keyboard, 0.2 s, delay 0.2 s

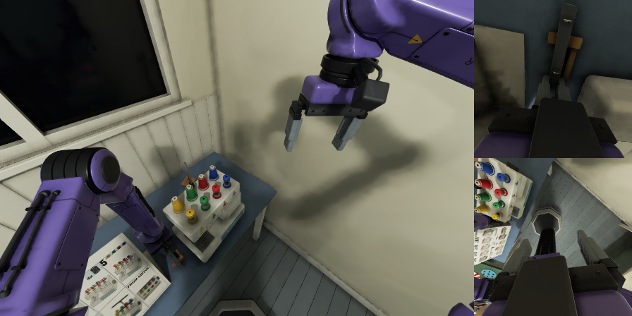R 159 200 260, 0 100 0, 100 0 3, 94. L -316 774 239, -1 100 -2, 64 2 77, 16. Base. Camera 1520, 0 68 73, 100 0 0

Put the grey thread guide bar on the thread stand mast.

L> r28 x16
